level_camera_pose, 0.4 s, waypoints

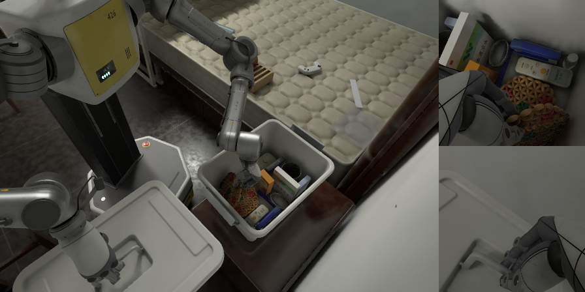R -238 644 146, 0 100 0, 63 0 -78, 3, tips 17 39 134, 26 58 135, 8 59 135, -11 47 60. L 79 872 481, -57 82 -6, -82 -57 -9, 4, tips 17 -41 134, 26 -61 136, 7 -61 135, -11 -43 68. Base. Camera 993, 1 79 61, 100 -1 0
R441661286500600500563500422003t500500500i500500500m500500500r500500500 L520718370443582494418443491004t500500500i500500500m500500500r500500500 B500500500

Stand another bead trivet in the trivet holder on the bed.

R441661287500600500563500422000t497519493i497490496m499492496 L520715370446584494416446491000t501483494i498510496m499507496r500499495
